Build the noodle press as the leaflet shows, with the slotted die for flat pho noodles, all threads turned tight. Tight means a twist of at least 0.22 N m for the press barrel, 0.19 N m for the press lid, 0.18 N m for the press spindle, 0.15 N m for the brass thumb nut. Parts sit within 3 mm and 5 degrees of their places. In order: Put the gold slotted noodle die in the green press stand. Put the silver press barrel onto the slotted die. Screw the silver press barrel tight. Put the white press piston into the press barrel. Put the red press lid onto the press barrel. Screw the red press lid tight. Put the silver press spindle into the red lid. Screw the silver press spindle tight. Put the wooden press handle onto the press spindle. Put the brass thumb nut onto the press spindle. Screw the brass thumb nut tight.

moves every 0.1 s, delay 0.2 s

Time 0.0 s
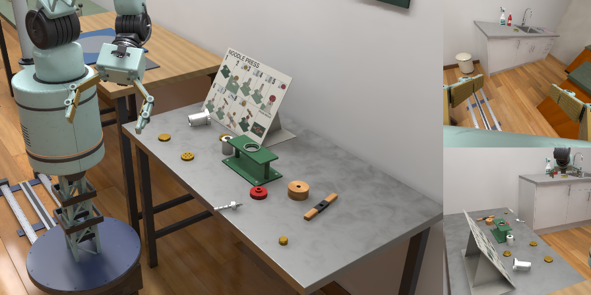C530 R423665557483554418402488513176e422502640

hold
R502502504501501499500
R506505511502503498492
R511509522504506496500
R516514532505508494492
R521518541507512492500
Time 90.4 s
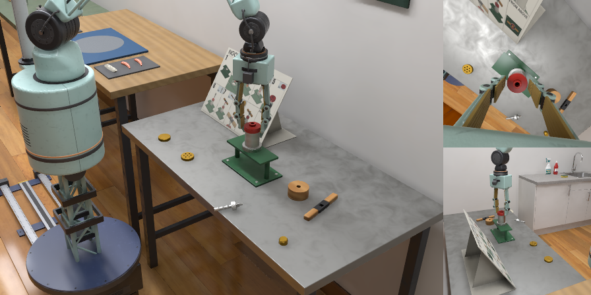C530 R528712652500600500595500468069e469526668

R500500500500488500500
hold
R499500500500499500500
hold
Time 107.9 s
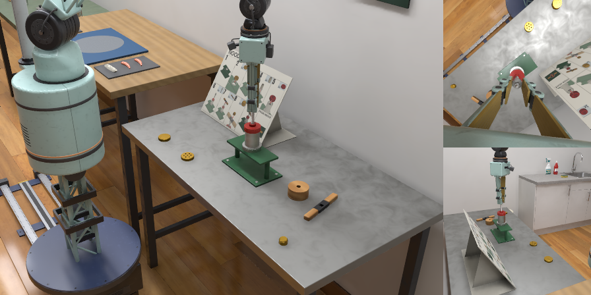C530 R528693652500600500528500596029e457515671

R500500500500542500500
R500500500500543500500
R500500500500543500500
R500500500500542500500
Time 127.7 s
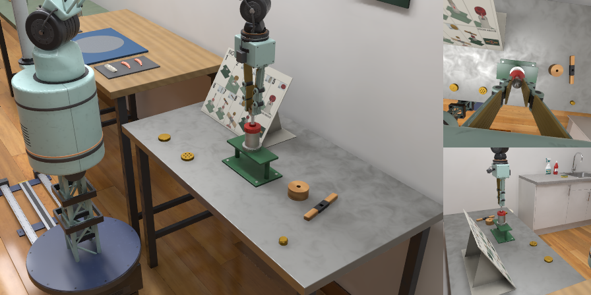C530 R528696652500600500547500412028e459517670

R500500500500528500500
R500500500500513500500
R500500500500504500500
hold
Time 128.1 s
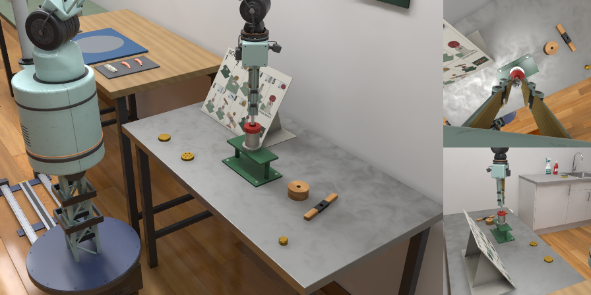C530 R528696652500600500496500400030e459517670

hold
hold
hold
R500500500500483500500
R500500500500466500500
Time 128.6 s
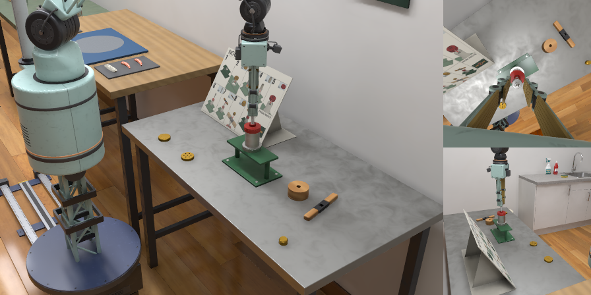C530 R528696652500600500492500400039e459517670

R500500500500457500500
R500500500500457500500
R500500500500457500500
R500500500500457500500
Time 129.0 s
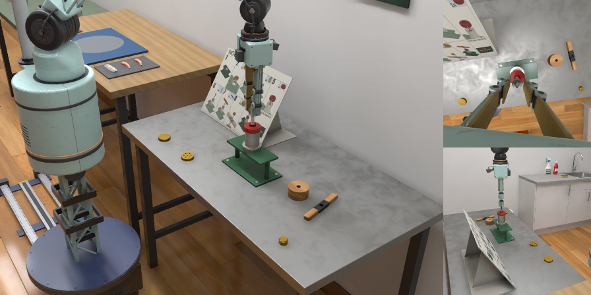C530 R528696652500600500538500408039e459517670

R500500500500457500500
R500500500500457500500
R500500500500457500500
R500500500500458500500
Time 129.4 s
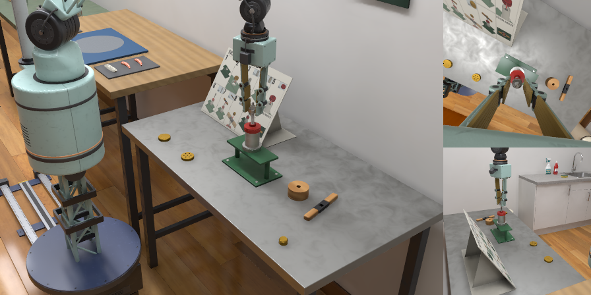C530 R528696652500600500585500447039e459517670

R500500500500458500500
R500500500500457500500
R500500500500457500500
R500500500500458500500
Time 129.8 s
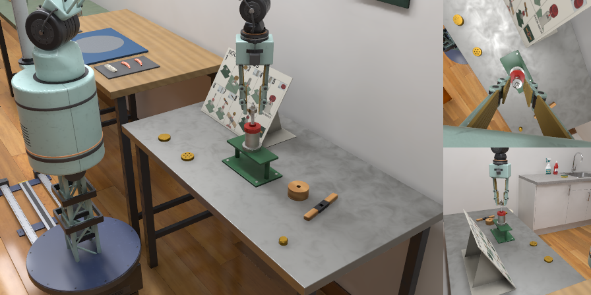C530 R528696652500600500600500506039e459517670

R500500500500458500500
R500500500500457500500
R500500500500457500500
R500500500500457500500
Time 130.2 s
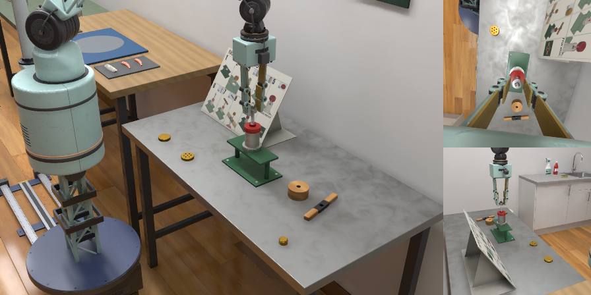C530 R528696652500600500578500562039e459517670

R500500500500457500500
R500500500500457500500
R500500500500457500500
R500500500500458500500
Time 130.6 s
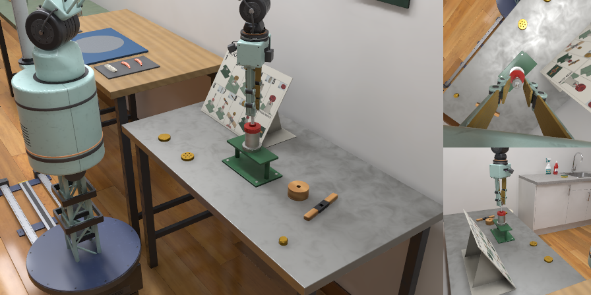C530 R528696652500600500527500596039e459517670

R500500500500458500500
R500500500500457500500
R500500500500457500500
R500500500500457500500
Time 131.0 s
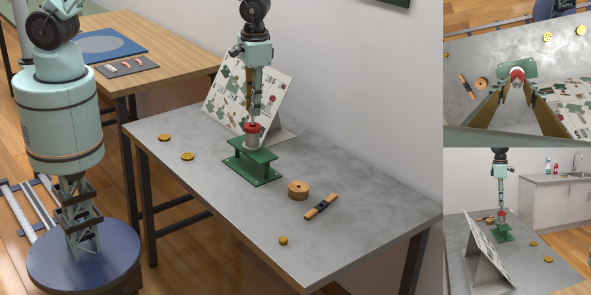C530 R528696652500600500466500594039e459517670

R500500500500458500500
R500500500500458499500
R500500500500457499500
R500500500500457500500
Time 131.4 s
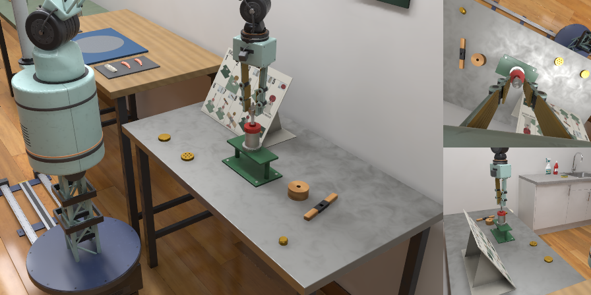C530 R528696652500600500423500563039e459517670

R501500500499457500500
R500500500500457500500
R500499500500458500500
R500500499500458500500
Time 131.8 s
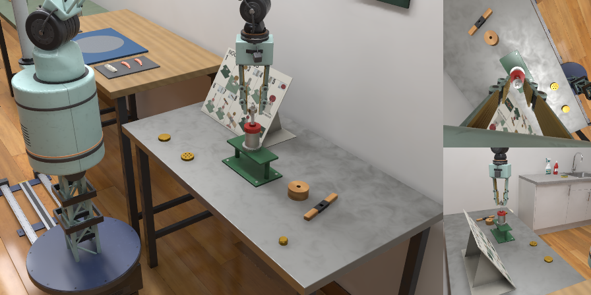C530 R528696652500600500400500499039e459517670

R500501500500457500500
R500500500500457500500
R500500500500457500500
R500500500500460500475
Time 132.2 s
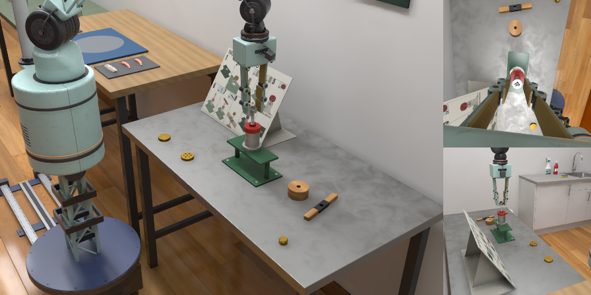C530 R528696652500600500419500441039e459517670

R500500500500473500500
R500500500500487499500
hold
R500500500500499500500
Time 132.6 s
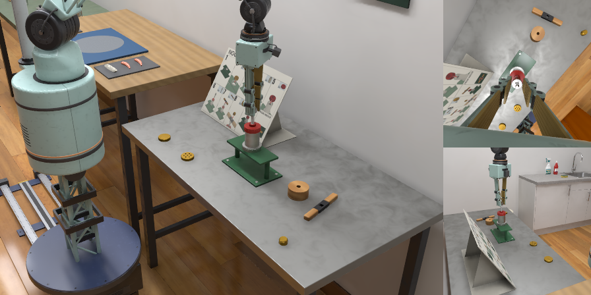C530 R528696652500600500455500411029e459517670

hold
hold
hold
hold
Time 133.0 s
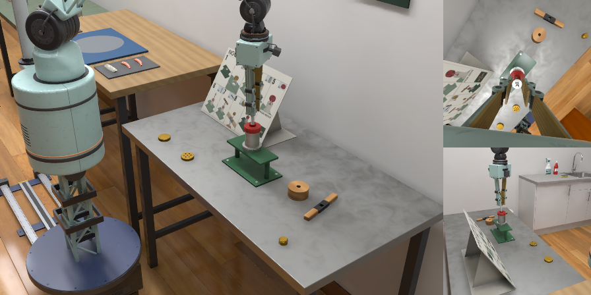C530 R528696652500600500457500410028e459517670

R500500500500518500500
R500500500500535500500
R500500500500543500500
R500500500500542500500
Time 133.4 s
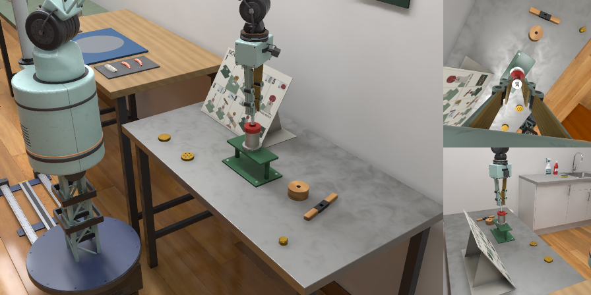C530 R528696652500600500443500418028e459517670

R500500500500543500500
R500500500500543500500
R500500500500543500500
R500500500501543500500
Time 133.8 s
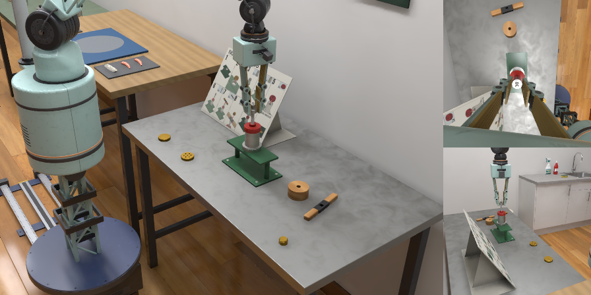C530 R528696652500600500406500466028e459517670

R500500500501543500500
R500500500500542500500
R500500500500542500500
R501500500500543500500
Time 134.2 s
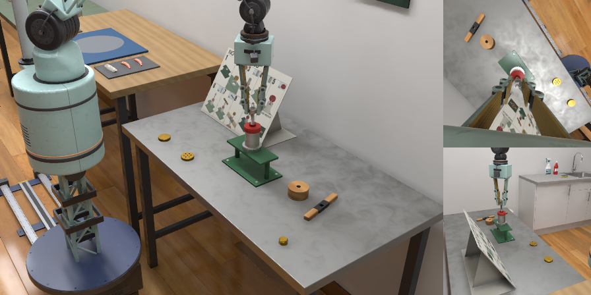C530 R528696652500600500404500527028e459517670

R500500500500543500500
R501500500500543500500
R500500500500543500500
R500500500501543500500
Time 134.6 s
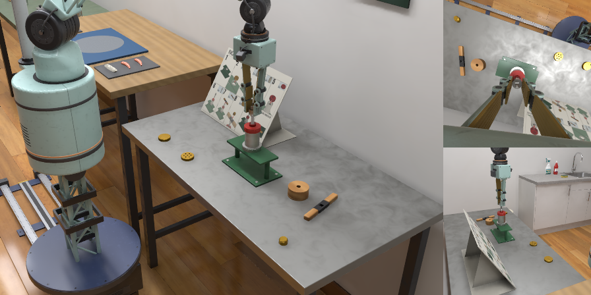C530 R528696652500600500437500578028e460517670

R501500500500543500500
R500500500500543500500
R501500500500543500500
R500500500501542499500
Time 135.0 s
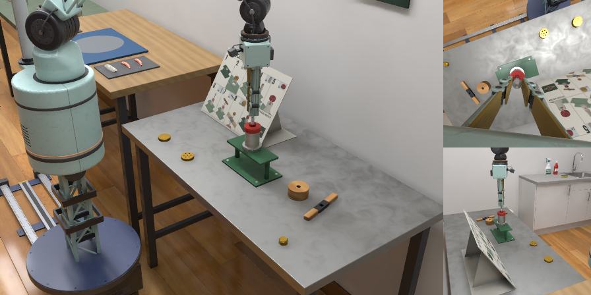C530 R528696652500600500494500600028e460517670

R501500500500542499500
R501500500500543500500
R501500500501543500500
R500500500501543499500
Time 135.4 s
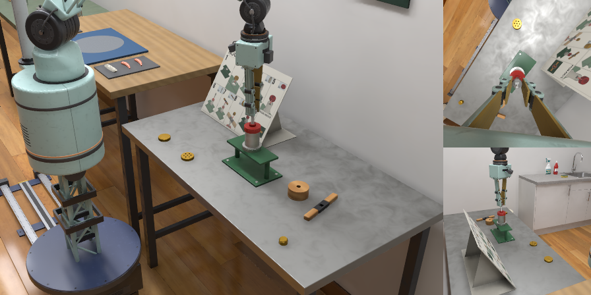C530 R528697652500600500553500585028e460517670

R500500500500543499500
R501500500500543500500
R501500500500543500500
R500500500500543499500
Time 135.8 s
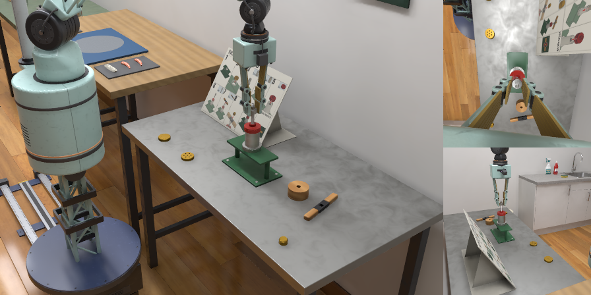C530 R528697652500600500589500545028e460517670

R500500500500543499500
R500500499500542500500
R500500500500542500500
R500500500500543499500
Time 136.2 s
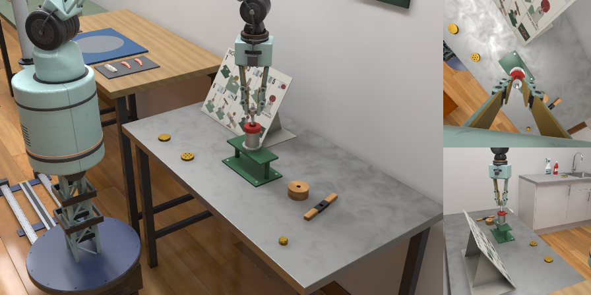C530 R528697652500600500597500478028e460518670

R500500500500543500500
R500500500500543500500
R500500500500542500500
R500500500500543500500
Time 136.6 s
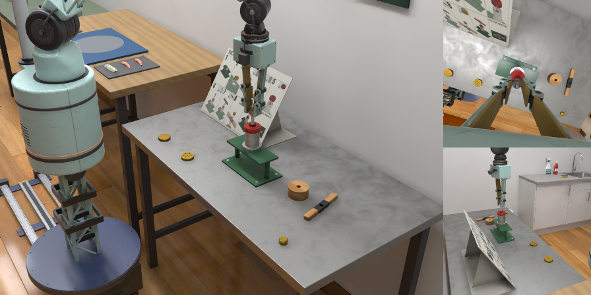C530 R528697652500600500567500425028e460518670

R500500500500543500500
R500500500500540500510
R500500500500527500500
R500500500500513500500
